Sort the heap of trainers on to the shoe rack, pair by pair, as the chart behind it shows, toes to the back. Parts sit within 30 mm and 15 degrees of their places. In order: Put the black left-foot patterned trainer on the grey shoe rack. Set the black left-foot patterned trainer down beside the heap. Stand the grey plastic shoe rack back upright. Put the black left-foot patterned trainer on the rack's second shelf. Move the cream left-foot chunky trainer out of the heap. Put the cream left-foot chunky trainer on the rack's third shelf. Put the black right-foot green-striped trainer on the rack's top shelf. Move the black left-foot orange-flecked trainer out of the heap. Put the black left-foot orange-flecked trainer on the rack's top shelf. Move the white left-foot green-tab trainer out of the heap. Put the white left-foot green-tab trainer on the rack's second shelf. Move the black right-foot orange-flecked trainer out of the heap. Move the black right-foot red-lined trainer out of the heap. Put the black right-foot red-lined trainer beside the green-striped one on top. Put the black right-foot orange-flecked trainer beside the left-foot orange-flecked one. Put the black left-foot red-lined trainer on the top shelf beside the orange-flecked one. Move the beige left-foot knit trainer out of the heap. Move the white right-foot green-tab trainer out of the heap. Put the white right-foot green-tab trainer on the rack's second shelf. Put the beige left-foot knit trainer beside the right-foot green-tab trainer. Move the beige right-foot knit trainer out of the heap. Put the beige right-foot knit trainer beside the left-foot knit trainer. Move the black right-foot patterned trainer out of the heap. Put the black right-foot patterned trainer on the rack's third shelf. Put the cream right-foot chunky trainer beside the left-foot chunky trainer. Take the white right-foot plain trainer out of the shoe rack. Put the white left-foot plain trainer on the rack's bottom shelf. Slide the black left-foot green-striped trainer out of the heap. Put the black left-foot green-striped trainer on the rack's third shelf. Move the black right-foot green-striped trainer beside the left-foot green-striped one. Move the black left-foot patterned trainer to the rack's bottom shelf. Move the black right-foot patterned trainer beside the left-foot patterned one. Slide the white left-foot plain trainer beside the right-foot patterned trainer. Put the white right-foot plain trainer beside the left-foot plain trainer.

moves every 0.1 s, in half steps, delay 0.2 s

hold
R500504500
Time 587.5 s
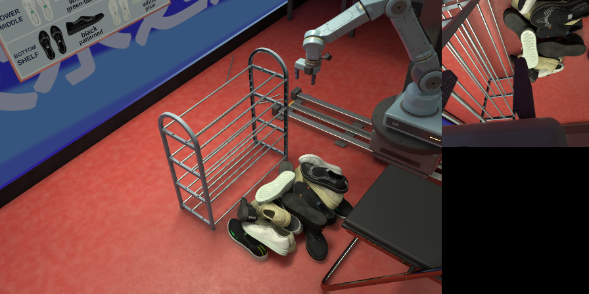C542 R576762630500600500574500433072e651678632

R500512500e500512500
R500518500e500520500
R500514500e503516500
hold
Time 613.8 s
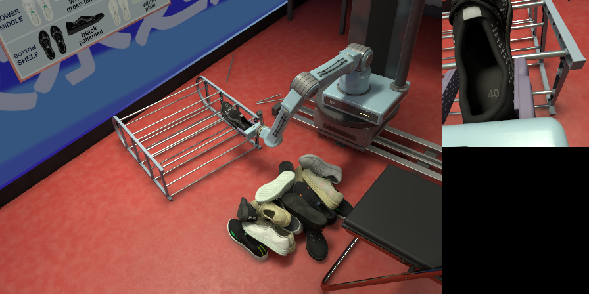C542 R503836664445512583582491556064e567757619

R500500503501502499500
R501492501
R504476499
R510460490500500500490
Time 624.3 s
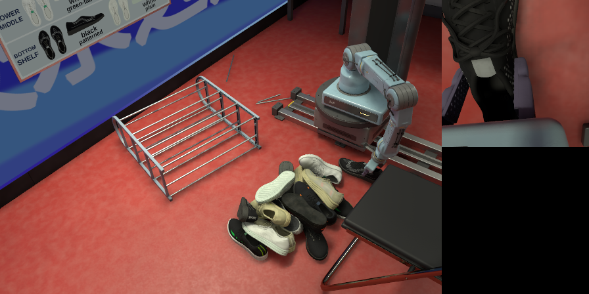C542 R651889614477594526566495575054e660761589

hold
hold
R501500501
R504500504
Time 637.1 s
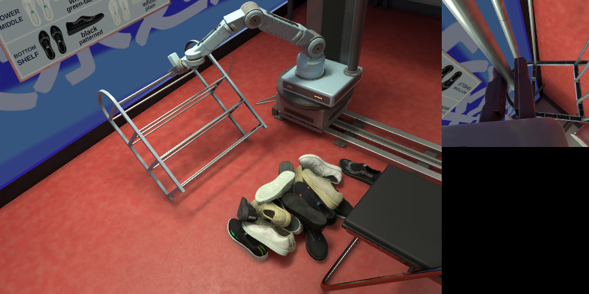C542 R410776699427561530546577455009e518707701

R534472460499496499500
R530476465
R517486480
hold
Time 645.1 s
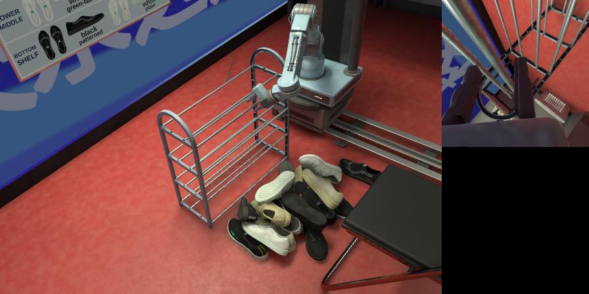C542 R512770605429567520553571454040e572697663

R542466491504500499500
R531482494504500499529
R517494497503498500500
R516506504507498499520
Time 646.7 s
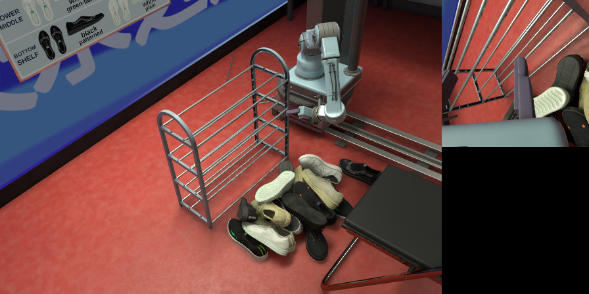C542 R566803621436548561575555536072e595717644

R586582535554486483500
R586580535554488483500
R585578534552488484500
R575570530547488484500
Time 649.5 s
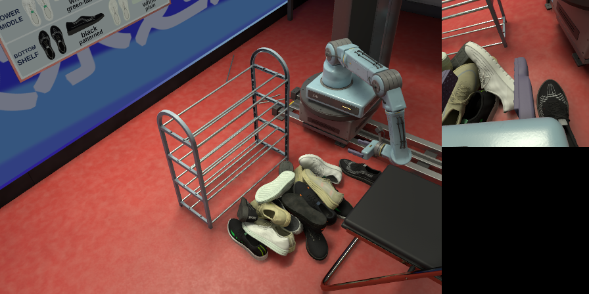C542 R633833602431516571572500569072e654754603

B501545500
B501535500
B500524500
B500512500
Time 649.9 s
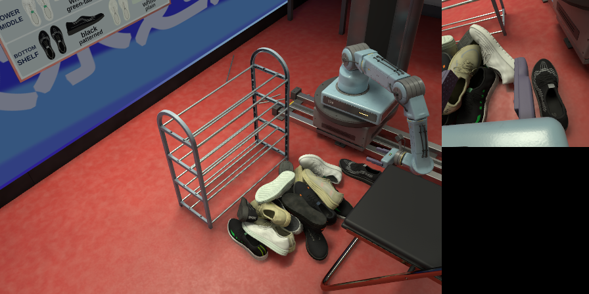C542 R648833589431516571572500569072e668754590

hold
hold
R507520504 B500501500
R514544508
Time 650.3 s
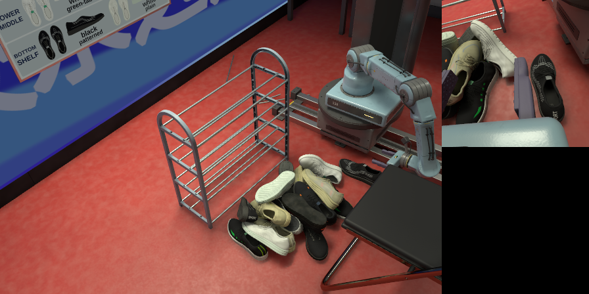C542 R650833587431516571572500569072e671754588

R523570514
R530586515
R535600518
R537604520
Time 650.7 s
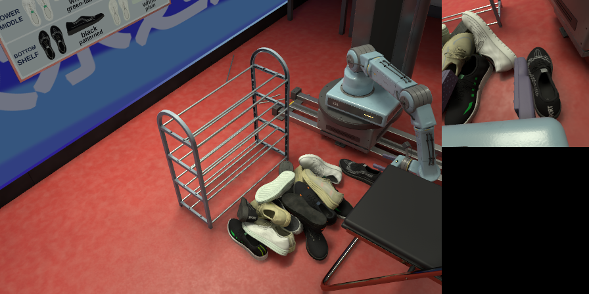C542 R655847589431516571572500569072e674766587

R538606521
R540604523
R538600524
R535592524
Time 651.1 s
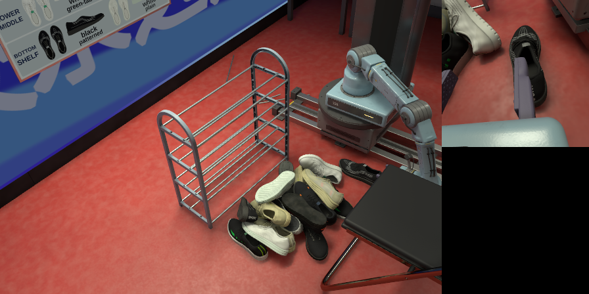C542 R664869594431515571572500569072e680790591

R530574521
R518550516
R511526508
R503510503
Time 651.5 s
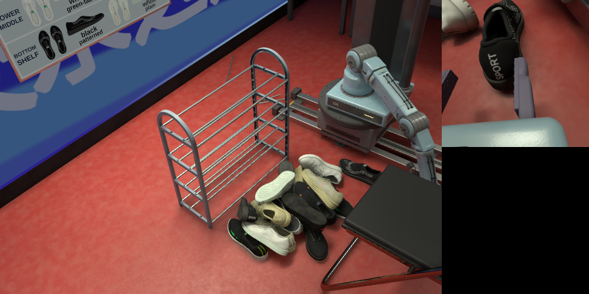C542 R670885598431515571572500569072e684808599

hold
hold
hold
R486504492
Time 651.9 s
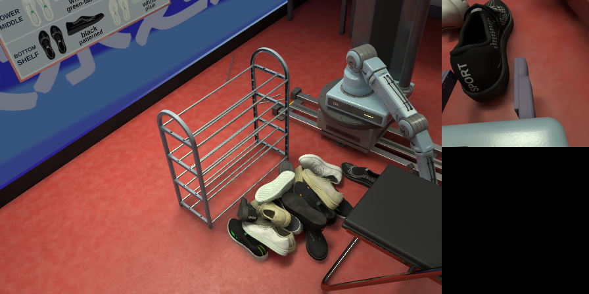C542 R670886598431516571572500570072e684809600

R470510485
R463510500
R463508523e469486480
R468508533
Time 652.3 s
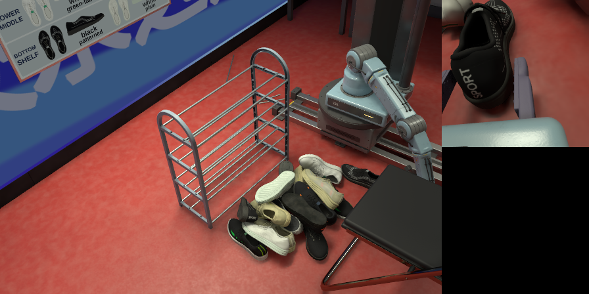C542 R665888597431516571572500570072e681810599

R473506530
R476504527
R477504523500500500492
R482504513
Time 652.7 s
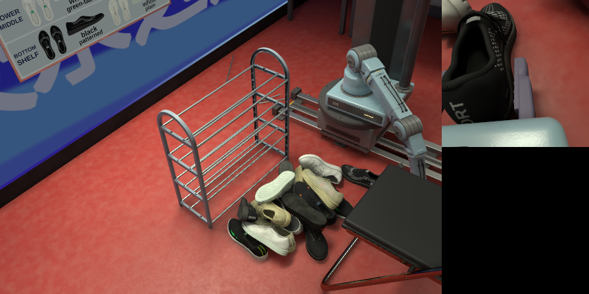C542 R659889603431516571572500569072e676807595

R486504500501500499477
R492502497
R497502500504502499460
R497502500504502499490
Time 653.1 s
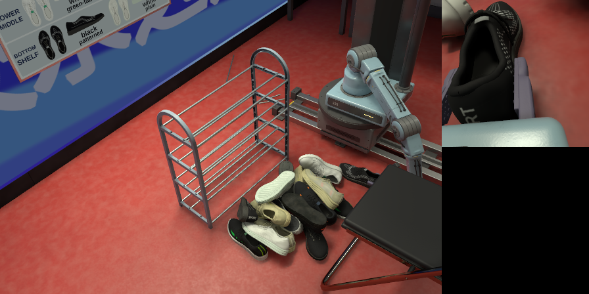C542 R656889604431516570572501570060e674806594

R499500501503502500490
R504482504503500500490
R511462508504500501490
R517450508506500503490
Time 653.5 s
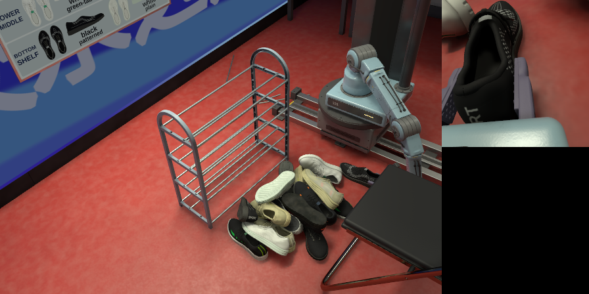C542 R656888604431516571572501570056e674804594

R520452508506500506500
R513468504
hold
hold
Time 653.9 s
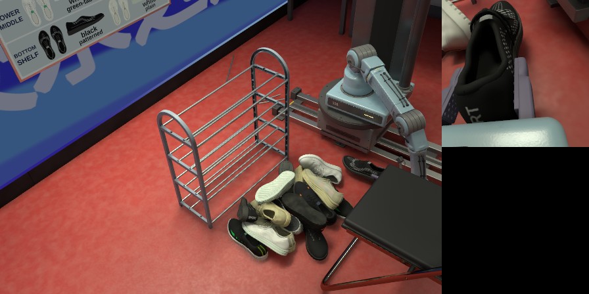C542 R660879606431513571572500570054e677796592

hold
hold
hold
R499500501
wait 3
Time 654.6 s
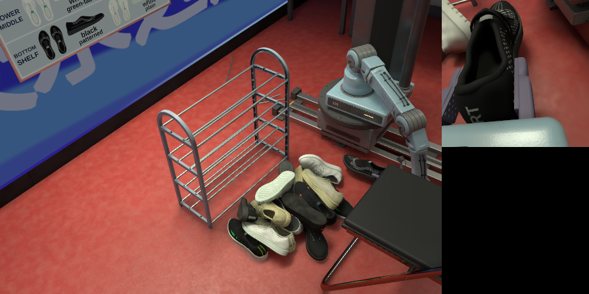C542 R659879606431513571572500570054e677796592

R487480499
R470458496
R450434493e456430470
R435420492e448414470
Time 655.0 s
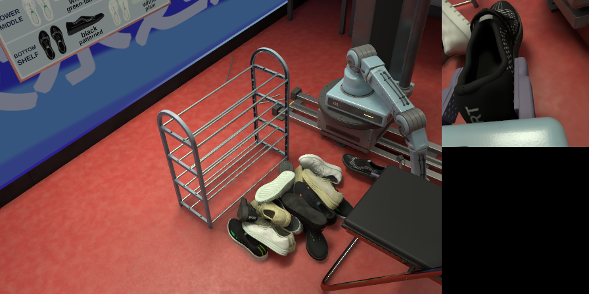C542 R657876606431513571572500570054e676795591

R424414492
R414416493
R409422495
R405426496
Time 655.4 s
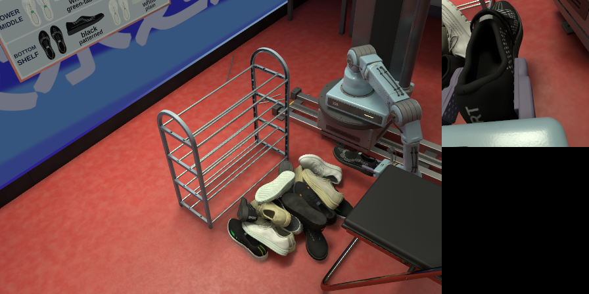C542 R640857604431513571572500570054e663772584

R398432497
R393440497
R390450500500500500500
R388458502e429458506
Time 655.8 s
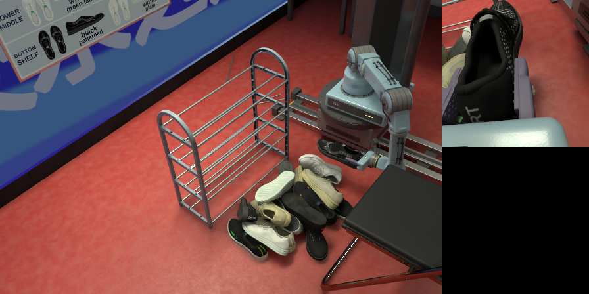C542 R618843603431513571572500570054e650757584

R384464503
R385472504500500500500
R385478504
R391482504500498500500
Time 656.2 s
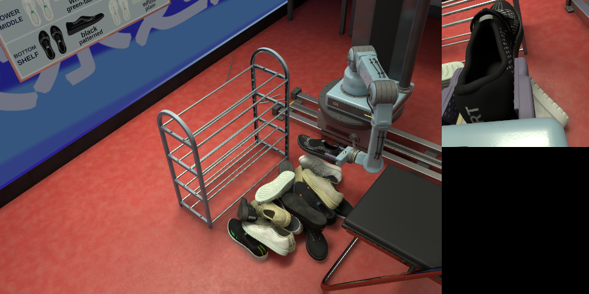C542 R593835604431514571572500570054e635749585

R412486503
R438492503
R469496500
R489498500
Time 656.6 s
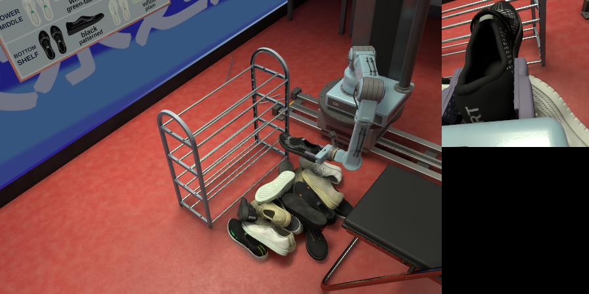C542 R574832605431514571571500570054e625747587

hold
R501500499
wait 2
R484500487500508500500
R469500480500514500500
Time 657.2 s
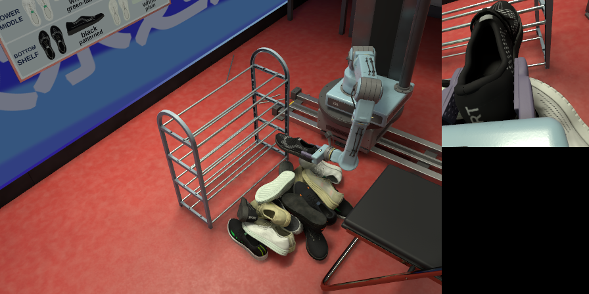C542 R572832605430514570571500570054e624747587

R456500507500512500500
R448500541
R444500560e449492517
R444500562
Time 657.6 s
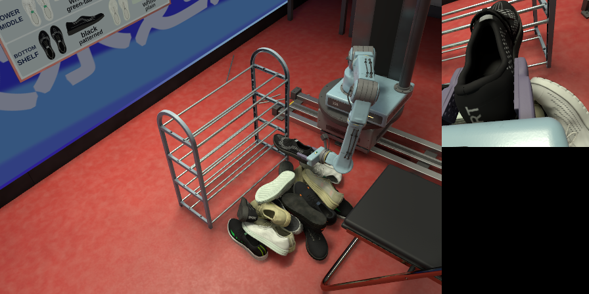C542 R565832605436515575576499565054e617748589

R445500564
R448500561
R445500561
R445500561
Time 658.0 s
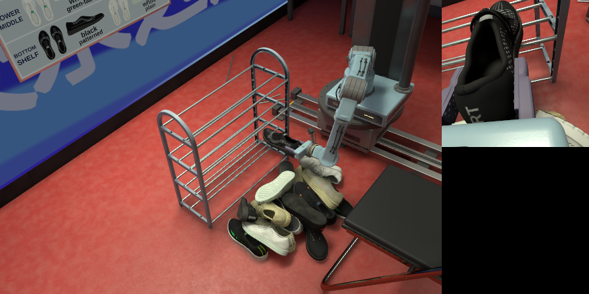C542 R555833617436515575576499565054e609747592

R446500560
R446500562e449500526
R448500561e452500526
R449500559
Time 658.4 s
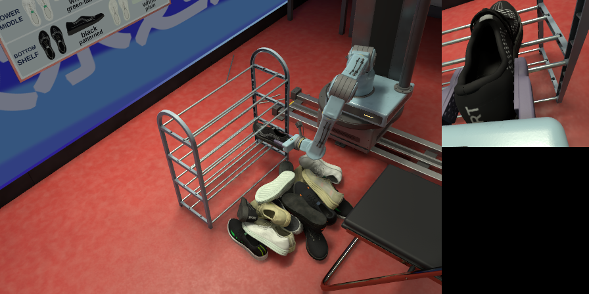C542 R541833632436515575576499565054e597747597

R458504545
R469508534500500500500
R484516518497500500500
R494524506497500497516
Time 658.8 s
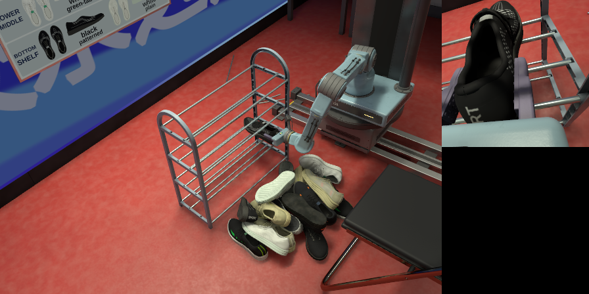C542 R532833643436515575576499565054e591748601

R499518499497500497500
hold
hold
R501500501
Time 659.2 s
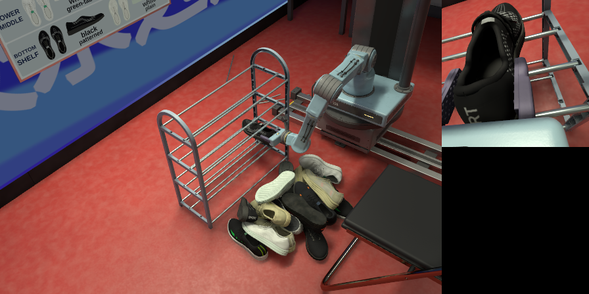C542 R530837645436518575576499565070e588751602

R503500503
R506500503
R506500503
hold
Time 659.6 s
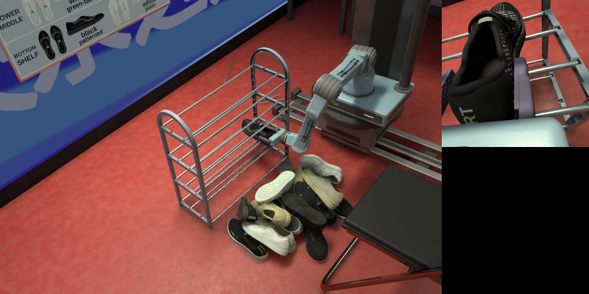C542 R530837645436518575576500565070e588751602

hold
hold
R516496482
R532490462
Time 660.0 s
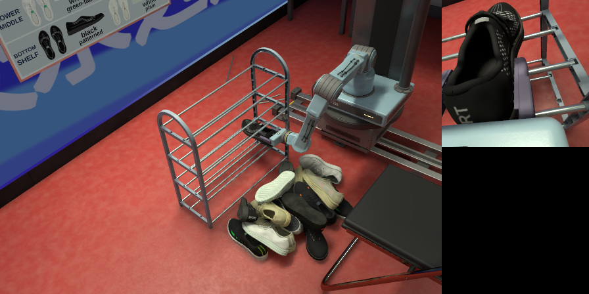C542 R531837646436518575576499565070e588751602

R544488448
R545488446500500500486
R535492459
R523498477497500500464
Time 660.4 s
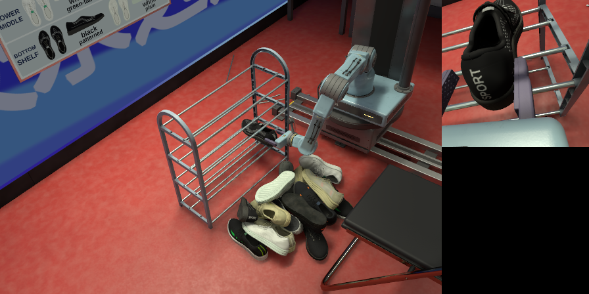C542 R539835636436518575576499565068e595748598

R511500489
R507500493497498500480e497496503
R513504487493498501500
R525510477486496500500
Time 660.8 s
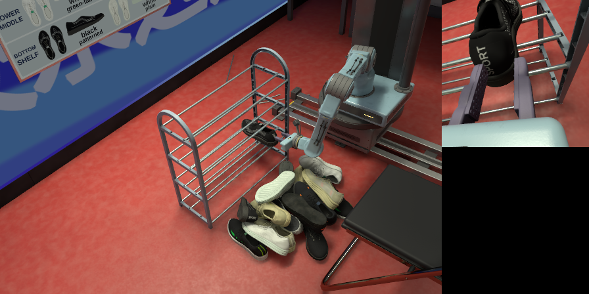C542 R543835632436519574575501566025e598747597

R549522456472490497500
R568532438459486499500
R582540423449484500500
R590544418445482499500e534476491
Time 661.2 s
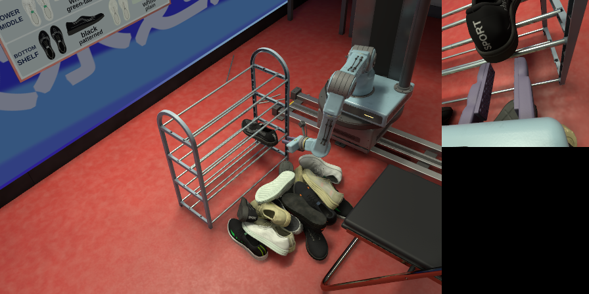C542 R552839623431533564571514569025e602742596

R592542416443482497500
R592542416442482496500
R593542415442482496500
R590540415443482497500
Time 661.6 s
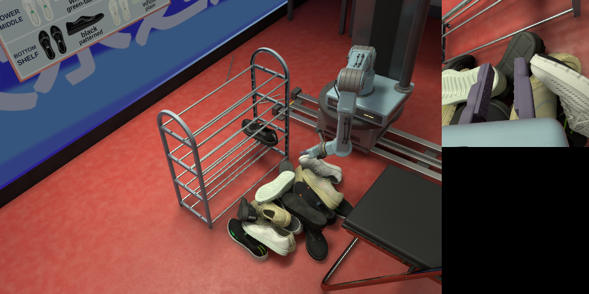C542 R572848605425555536562542566025e610739594

R590540415442482499500e549522479
R592538416442482499500e551532477
R592536416443482497500e554536477
R585532421448482499500
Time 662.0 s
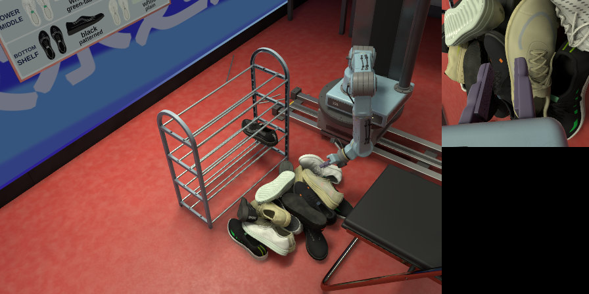C542 R589856589423564504555564554025e619741590

R569526436459486499500
R549518453469490497500
R525510474482496499500
hold
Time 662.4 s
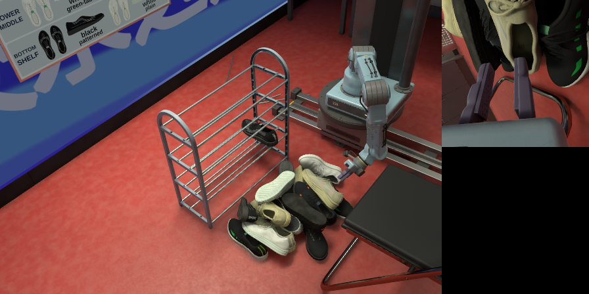C542 R606862573425561473551579535025e631750586

hold
hold
hold
R484510490
R469522480
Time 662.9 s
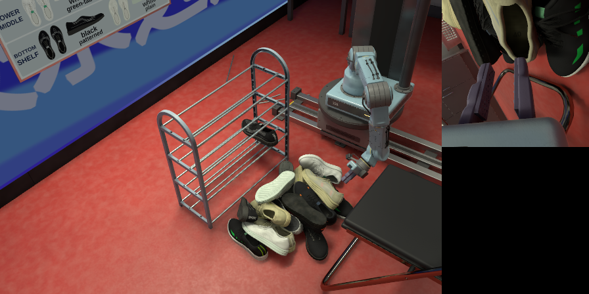C542 R608863571426559469551580531025e633752585

R459530479
R459532482
R466528486
R473522487
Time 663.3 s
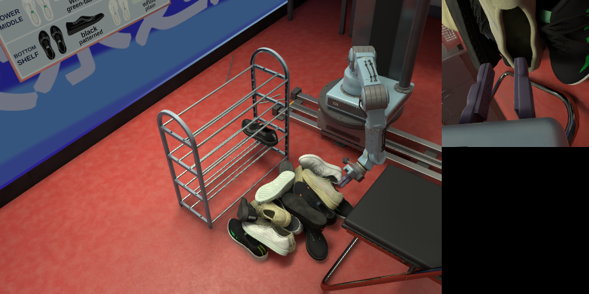C542 R601867567425559469551580531025e628757585

R475520489
R476518490500498500489
R484508493
R490498496500500500475
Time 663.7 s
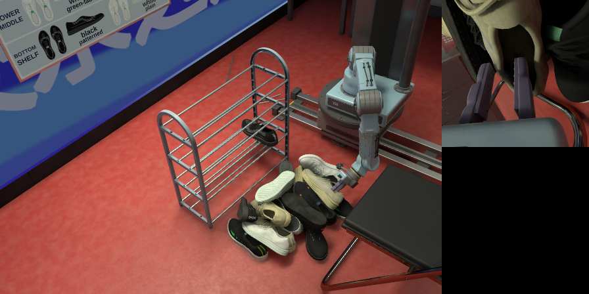C542 R596872565425559470551580531025e626761585

R494494497
hold
R500498500
R503500500
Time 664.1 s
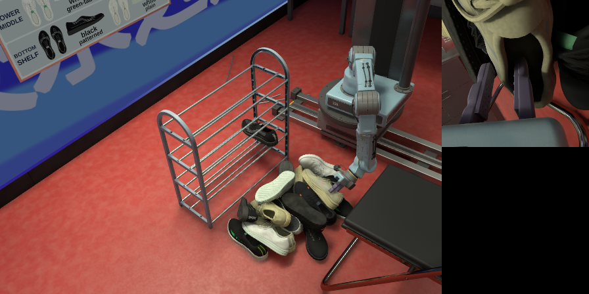C542 R593872564426559469551580532021e624761585

R506486494499500501500
R508470489497500506500
R510452482492498514500
R507442479489498523500
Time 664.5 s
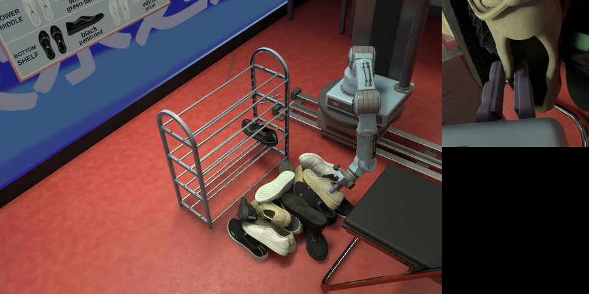C542 R593870563425558469549581531009e625760585

R507438479487498527500
R507440479486498528500
R506448480489498525500
R504458484492498523500
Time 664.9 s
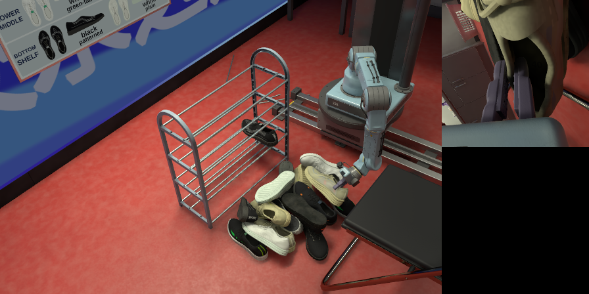C542 R595859559418544464537590525008e634756584

R503474492
R503492497499500504500
hold
hold
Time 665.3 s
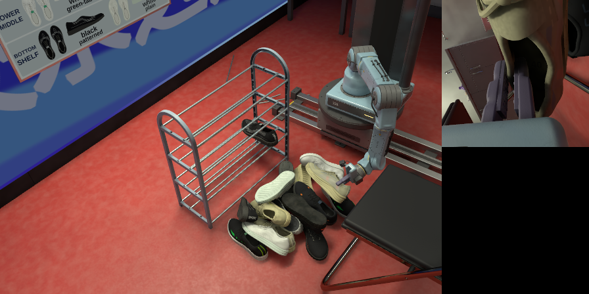C542 R596850556413529460523596519008e643754584

R523500508504498499500
R551502520507496493500
R583504530513494484500
R603508538518490476500e516464507
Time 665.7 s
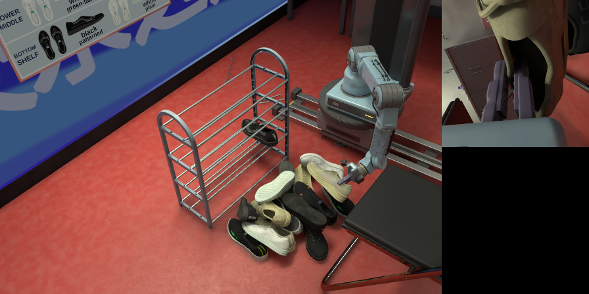C542 R601851558414532459525594521008e645753584

R617516546525486466500
R619524551530484459500
R619530554530482456500
R616538556531482455500
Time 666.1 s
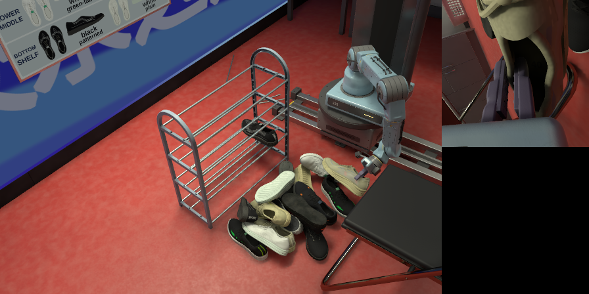C542 R625854567429558459544581539008e647745586

R616544559528482458500
R612548561527484462500
R608552559523486469500
R596556556520490475500
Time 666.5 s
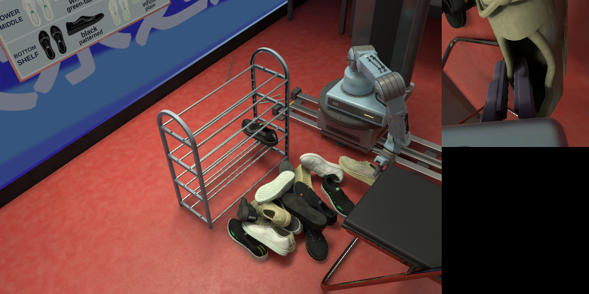C542 R650863579456583466559555559008e644745586

R568564539513492484500
R534570520
R511560508503500497500
R501542504501500499500
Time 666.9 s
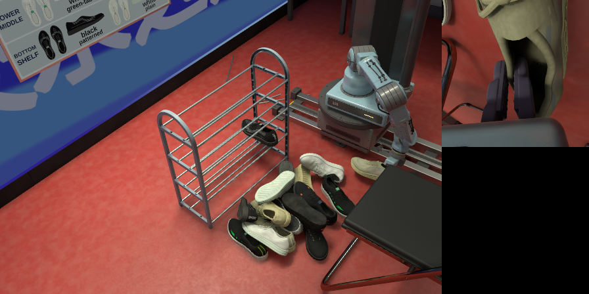C542 R665877587469591471561542567008e648758583

R500532500
R500530500500500500519
R500518500
hold
